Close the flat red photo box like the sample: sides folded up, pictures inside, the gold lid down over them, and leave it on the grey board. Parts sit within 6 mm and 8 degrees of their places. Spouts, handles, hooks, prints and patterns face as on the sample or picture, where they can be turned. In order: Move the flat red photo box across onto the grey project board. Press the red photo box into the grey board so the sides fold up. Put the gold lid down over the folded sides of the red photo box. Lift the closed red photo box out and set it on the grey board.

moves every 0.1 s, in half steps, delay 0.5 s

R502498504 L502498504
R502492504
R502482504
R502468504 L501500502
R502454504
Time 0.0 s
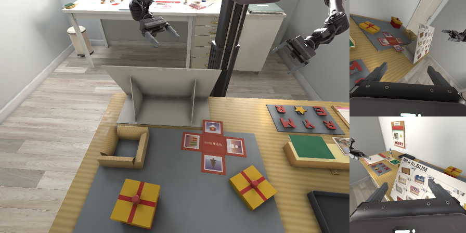C548 R494578430564535431428494430110e475482498 L622600425415539464449457575110e713554515

R503454501
R504464503
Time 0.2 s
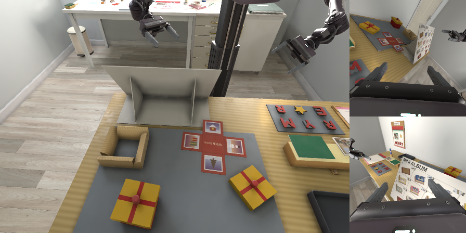C548 R494578430564535431428494430110e475481498 L622600425415539464449457575110e713554515

R502480504
R501492502
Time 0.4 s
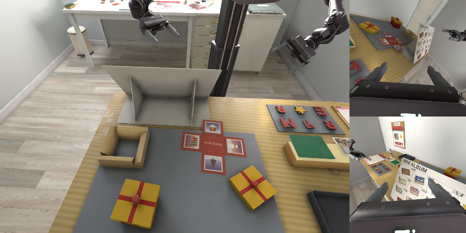C548 R494575430564535431428494430110e476479499 L622600425415540464449457575110e713554515

hold
hold
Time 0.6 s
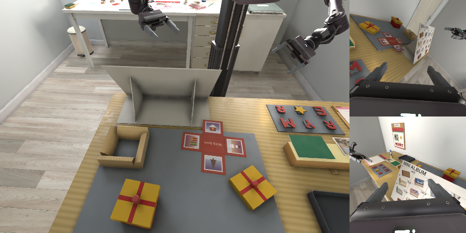C548 R494570430564535431428494430110e479475501 L622600425415539464449457575110e713554515

R502498504
hold
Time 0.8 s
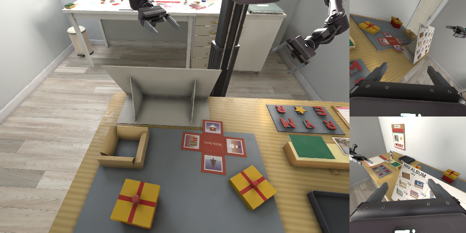C548 R494567430564535431428494430110e480473502 L622600425415539464449457575110e713554515

hold
R503496505
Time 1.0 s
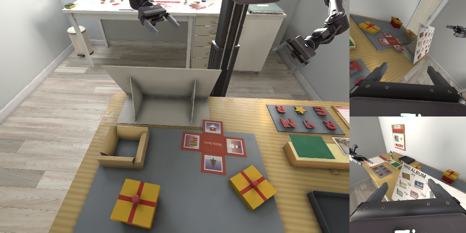C548 R494567430564535431428494430110e480473502 L622600425415539464449457575110e713554515

R501496506
hold
R502498504
hold
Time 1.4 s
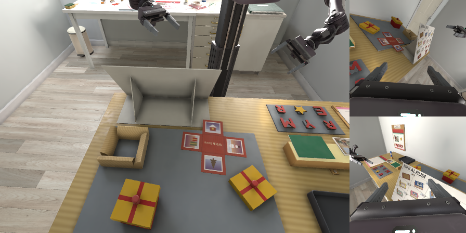C548 R494567430564535431428494430110e480473502 L622600425415539464449457575110e713554515

hold
B499498504
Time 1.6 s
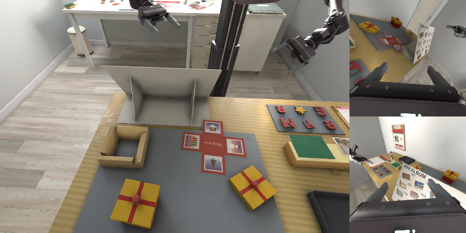C548 R494567430564535431428494430110e480473502 L622600425415539464449457575110e713554515

B497495513
B494491525
B492487536
B490483546
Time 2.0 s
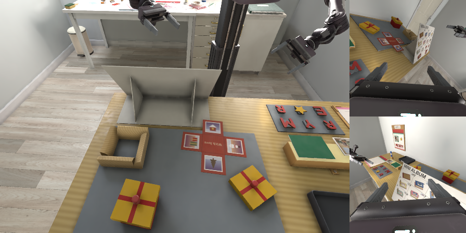C548 R494567430564535431428494430110e481473502 L622600425415539464449457575110e713554515

B488480555
B487477562
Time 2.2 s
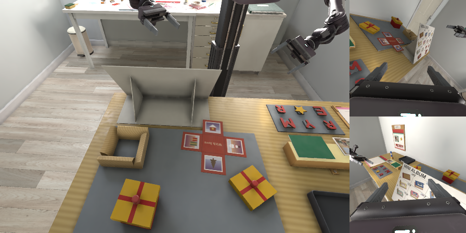C548 R495567429564535432429494430110e480473500 L622600425416539464448457574110e712554518

B486475568
B485473573
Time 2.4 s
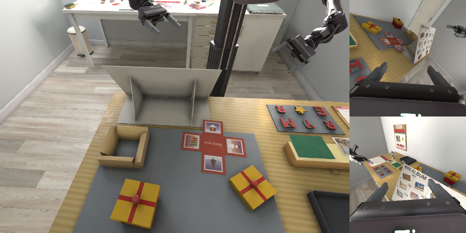C548 R496567426567535435432494427110e477473496 L623600428417539460445457572110e708554525

B484472576
B484471577
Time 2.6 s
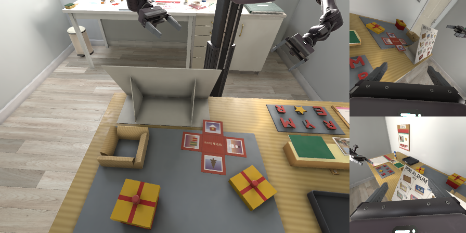C548 R498567421572535440438494422110e474473488 L625600432420539454440457567110e702554536

B484472576
B485473574
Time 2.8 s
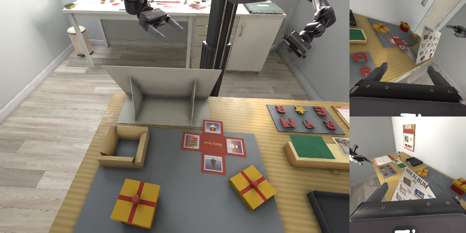C548 R502567414578535448446494416110e471473477 L627600437425539446433457561110e692554549

B485474571
B486475566
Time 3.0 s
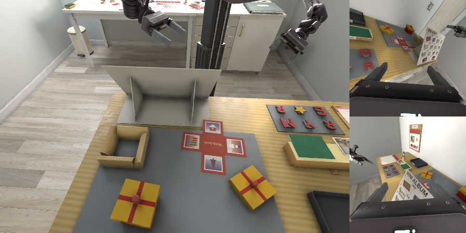C548 R507567406583535457456494410110e469473465 L628600444432539438427457553110e680554563

B488478558
B490482550
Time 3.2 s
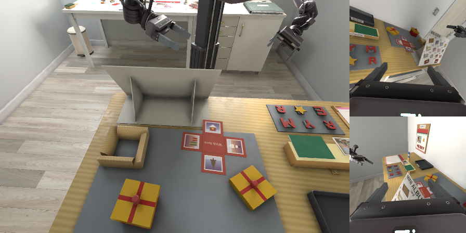C548 R513567399588535467467494406110e468473453 L629600451440539430421457544110e666554575

B491486541
B493489531
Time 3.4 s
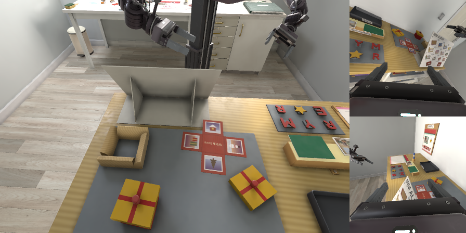C548 R519567392591535477478494403110e469473442 L628600457448539424416457535110e652554585

B495493520
B498497510
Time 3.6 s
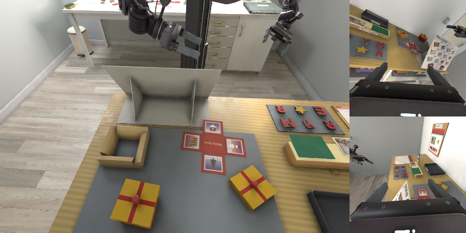C548 R525567387593535486488494401110e470473432 L628600463456539419413457526110e640554592

hold
hold
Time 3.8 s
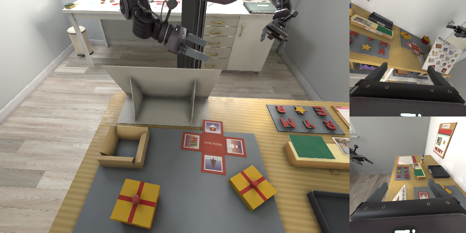C548 R530567384594535493495494400110e472473426 L627600467462540416412457520110e630554596

hold
hold
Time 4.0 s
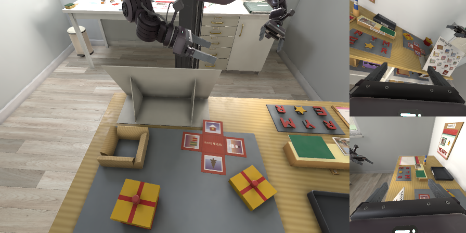C548 R533567382594535497499494400110e473472422 L626600469466539415411457516110e626554598

hold
R506502493503502501500
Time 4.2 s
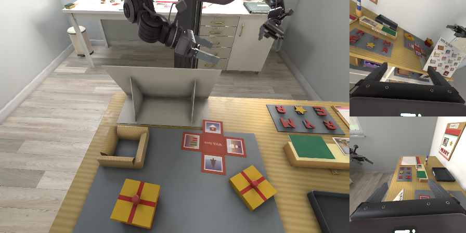C548 R534567382594535498500494400110e473472422 L626600470467539414411457515110e625554598

R515508480508506503500
R529516462515510508500
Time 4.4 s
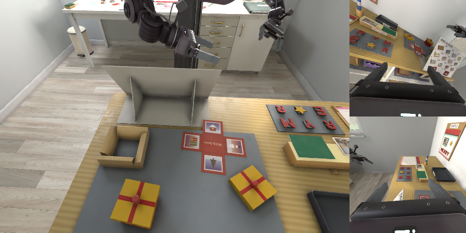C548 R534567382594535498500494400110e473473422 L627600470467539414411457515110e625554598

R541520446520514510500
R548526433526516512500
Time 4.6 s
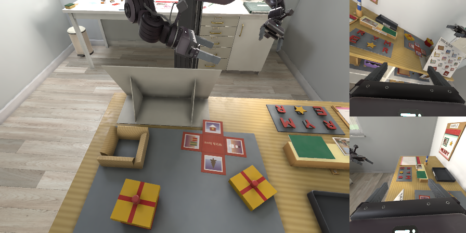C548 R534567382594535498500494400110e473473422 L627600470467539414411457515110e625554598

R552530427526518514500
R553530424527518516500
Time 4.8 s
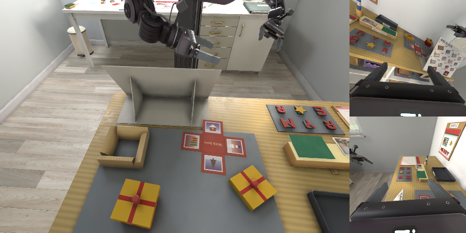C548 R535567381593536498499496400110e473473421 L626600470467539414411457515110e625554598

R551530425527518516500
R549532431525518515500
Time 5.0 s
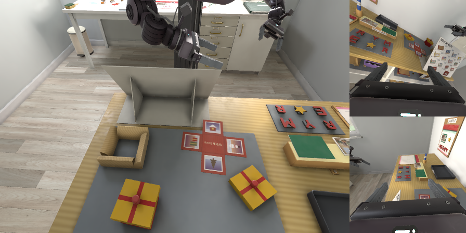C548 R539570376592539496495502400110e474475418 L626600470467539414411457515110e625554598

R544536439522516518500
R535548457515510522500
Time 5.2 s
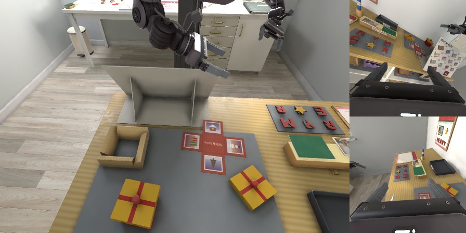C548 R545573368590544495488512401110e475477414 L627600470467539414411457515110e625554598

R521560475507502525500
R509572491503494530500
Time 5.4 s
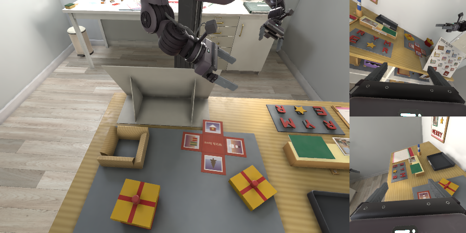C548 R551576359587550494481522404110e477480409 L626600470467539414411457515110e625554598

R500578504498490534500
R497580508495488536500
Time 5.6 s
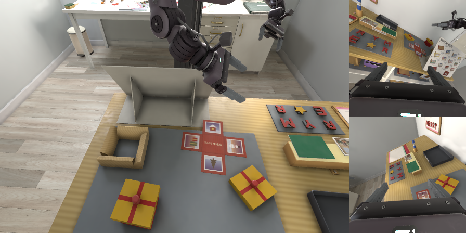C548 R556580351583555494473530408110e479484404 L626600470467540414411457515110e625554598

R497580508495486536500
R495582509496486535500
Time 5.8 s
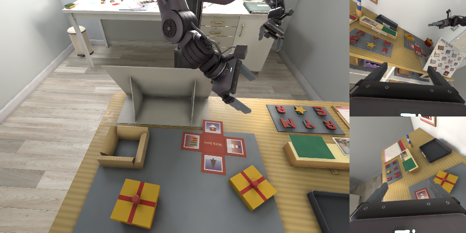C548 R560587347578562495468532411110e482487400 L626600470467540414411457515110e625554598

R494582507496488535500
R494580507495488536500
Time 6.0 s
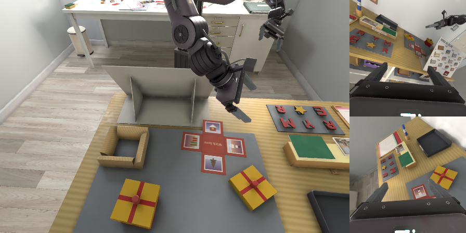C548 R561595346570571498468529410110e485491396 L626600470467540414411457515110e625554598

R494578507495488536500
R494578507496488535500
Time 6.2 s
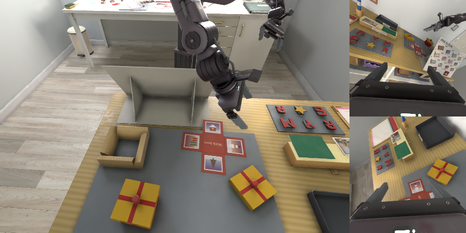C548 R560604346560580499469522408110e488495392 L626600470467539414411457515110e625553598

R494578507496488535500
R494576507496486533500e553588491
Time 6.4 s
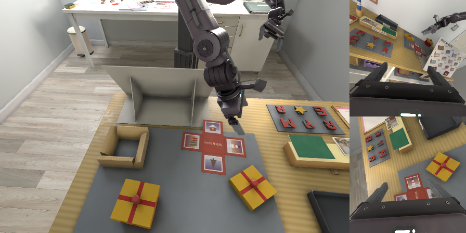C548 R560614347549587501471517406110e490502389 L626600470467540414411457515110e625554598

R494572507495488531500
R496560506497490526500
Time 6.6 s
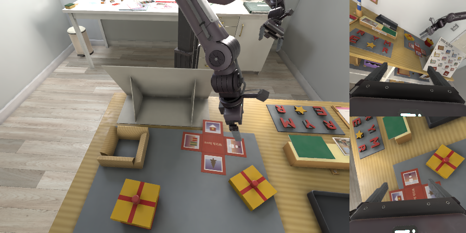C548 R560623347537593501474512404110e493512387 L626600470467540414411457515110e625553598

R496550506498492519500
R499532503498496510500
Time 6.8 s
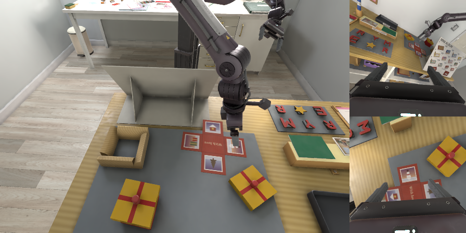C548 R559632347525597502477508403110e497523386 L626600470467540414411457515110e625553598

R499516503498500505500
R498504501
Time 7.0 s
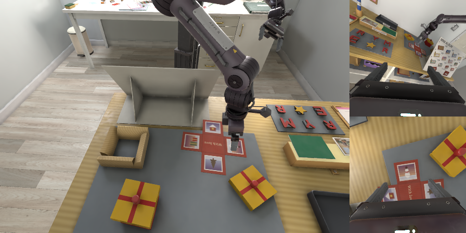C548 R559640348513599501482504402110e503531386 L626600470467540414411457515110e625553598

hold
hold
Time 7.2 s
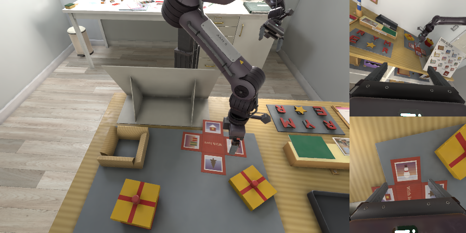C548 R558647348504600501485501401110e508537386 L627600470467540414411457515110e625553598

hold
hold
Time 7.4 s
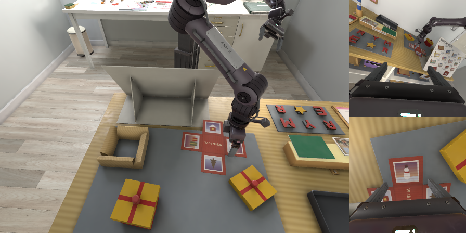C548 R558650348501600500486500401110e510539386 L626600470467539414411457515110e625553599

hold
hold
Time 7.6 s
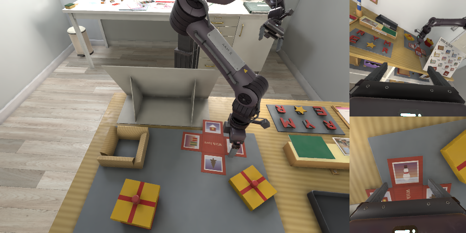C548 R558651348500600500486500401110e510539386 L626600470467539414411457515110e625553599

hold
R499504503
R501508502
R501514502
R499518503
R498516505
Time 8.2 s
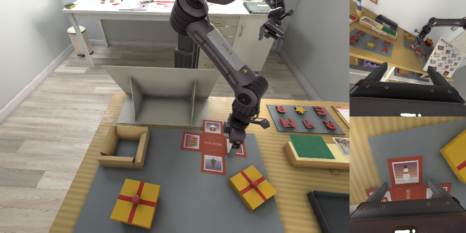C548 R558651348500600500485500401110e510539386 L626600470467539414411457515110e625553598

R500510504
R499508503500500500480
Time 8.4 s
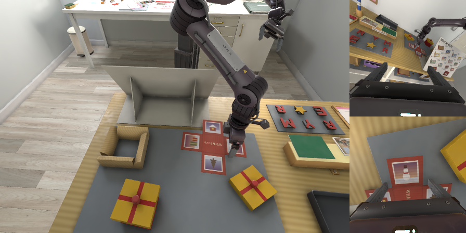C548 R558652348500600500485500401110e510540386 L626600470467539414411457515110e625553598

hold
hold
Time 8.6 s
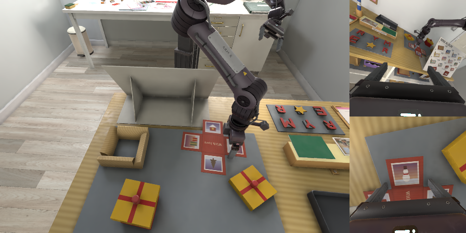C548 R558654348500600500485500401110e511541386 L626600470467539414411457515110e625553598

hold
hold
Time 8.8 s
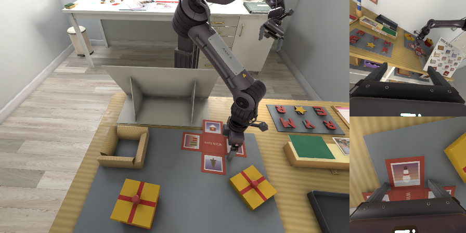C548 R558655348500600500486500401110e512541386 L626600470467539414411457515110e625553598

hold
hold
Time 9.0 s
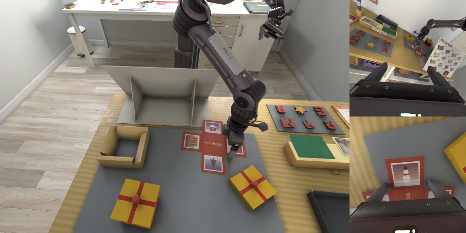C548 R558655348500600500486500401110e512541386 L626600470467539414411457515110e625553598

R499508503500500500496
hold
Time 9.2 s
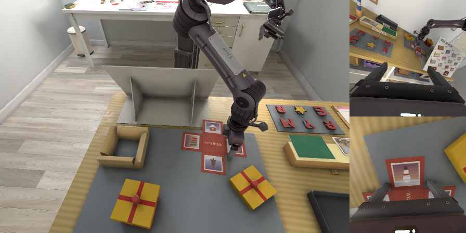C548 R558655348500600500485500401094e512541386 L626600470467539414411457515110e625553598

hold
R499502503499500503500
R499498503502500508500
R499496503501500517500
R499496503503500525500
R499494503505500529500
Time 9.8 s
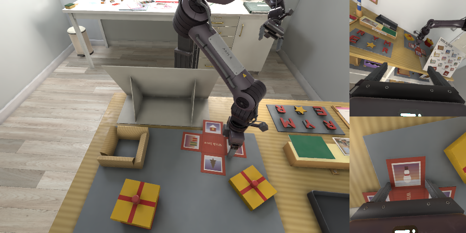C548 R558655348500600500485500401094e512541386 L626600470467539414411457515110e625553598

R500492504505500529500
R500494504505498524500
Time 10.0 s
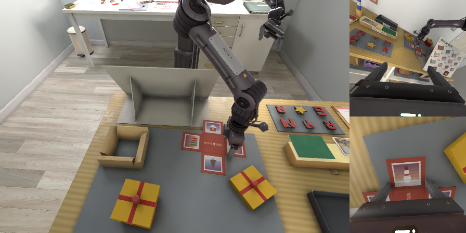C548 R558654348497600501485500401094e513542386 L626600470467539414411457515110e625554598

R499494503503498521500
R499490503501500513500
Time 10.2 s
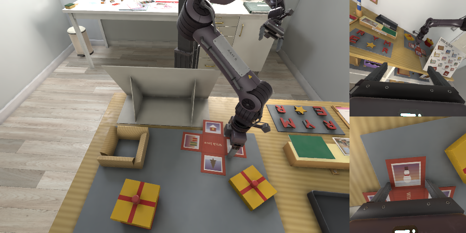C548 R558654348489599501485500401094e519544386 L626600470467539414411457515110e625553598

R499484503
R496472502
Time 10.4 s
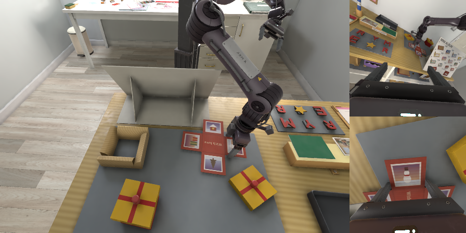C548 R559653348478598503485500401094e526546386 L627600470467539414411457515110e625553598

R496462497
R492454488501498497500
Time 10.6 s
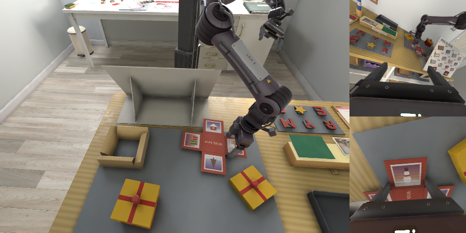C548 R559653348471595504486500401094e533547386 L627600470467539414411457515110e625553599

R488450479501496497500
R473450471500496496500
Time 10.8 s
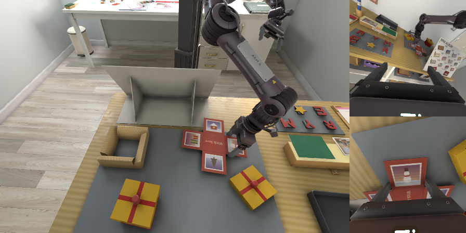C548 R559652348469595505485500401094e534546386 L627600470467539414411457515110e625553599

R457456469500496496500
R436470477498496496500
